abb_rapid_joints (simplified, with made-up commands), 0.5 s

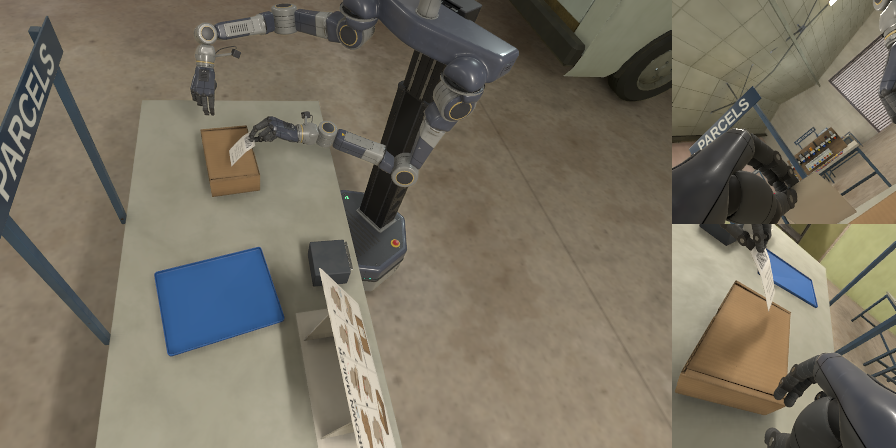R joints 72 74 -82 61 106 -72 -67, 513 -441 144, 0 0 -100, 66 75 0, 30, tips 15 24 124, 24 69 126, 6 70 125, -10 40 66, -21 39 59. L joints -33 16 -21 84 -79 -25 79, 513 -183 200, 76 -38 -52, -44 27 -85, 0, tips 15 -41 123, 23 -52 125, 6 -52 125, -10 -43 56, -22 -42 51. Torso joints 597. Base. Camera 1079 629 1117, -48 -35 -80, -73 67 15
T_ROB_R: MoveAbsJ [72.1,74.1,-82.4,60.8,106.1,-71.8,-66.7], v10, fine, tool0;
T_ROB_R: g_MoveTo 30.2;
T_ROB_R: Set_thumb [15.2,24.3,124.0];
T_ROB_R: Set_index [23.6,69.5,125.6];
T_ROB_R: Set_middle [6.5,69.5,125.5];
T_ROB_R: Set_ring [-10.0,40.1,66.4];
T_ROB_R: Set_little [-20.9,39.3,59.3];
T_ROB_L: MoveAbsJ [-32.9,16.3,-20.8,84.0,-78.6,-25.5,78.7], v10, fine, tool0;
T_ROB_L: g_MoveTo 0.0;
T_ROB_L: Set_thumb [15.2,-41.0,123.4];
T_ROB_L: Set_index [23.5,-51.6,125.3];
T_ROB_L: Set_middle [6.3,-51.7,125.3];
T_ROB_L: Set_ring [-10.0,-43.5,55.7];
T_ROB_L: Set_little [-21.9,-41.7,50.5];
Set_torso [597.4];
Set_base [0.0,0.0,0.0];

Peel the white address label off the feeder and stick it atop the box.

T_ROB_R: MoveAbsJ [72.1,74.2,-82.4,61.0,106.1,-71.7,-66.6], v10, fine, tool0;
T_ROB_R: g_MoveTo 30.4;
T_ROB_R: Set_thumb [15.3,24.1,124.0];
T_ROB_R: Set_index [23.6,69.3,126.0];
T_ROB_R: Set_middle [6.6,69.7,124.9];
T_ROB_R: Set_ring [-10.1,40.2,66.6];
T_ROB_R: Set_little [-21.5,39.5,58.8];
T_ROB_L: MoveAbsJ [-43.8,30.8,-29.1,54.3,-104.6,-47.7,116.1], v300, fine, tool0;
T_ROB_L: Set_thumb [16.3,-52.1,119.7];
T_ROB_L: Set_index [22.1,-44.9,122.7];
T_ROB_L: Set_middle [5.9,-46.2,122.0];
T_ROB_L: Set_ring [-10.1,-43.7,55.5];
T_ROB_L: Set_little [-21.5,-41.7,50.4];
Set_base [0.1,0.1,0.0];
